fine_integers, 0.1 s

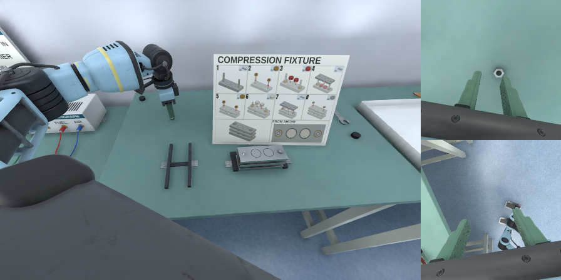R 343 -374 171, 1 0 -100, -87 -49 -1, 68. L 581 390 51, 0 -1 -100, 71 70 -1, 31. Base. Head 25 50. Camera 189 32 473, 59 27 -76, 42 -91 0
34337,-37371,17139,-27094,15891,-147,6772,58080,39010,5077,12172,28959,-106,3109,0,0,0,4316,8694

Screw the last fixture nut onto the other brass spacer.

34325,-37373,17172,-27090,15887,-144,6772,58432,39172,4077,11672,29095,8,3109,5,10,-4,4299,8694
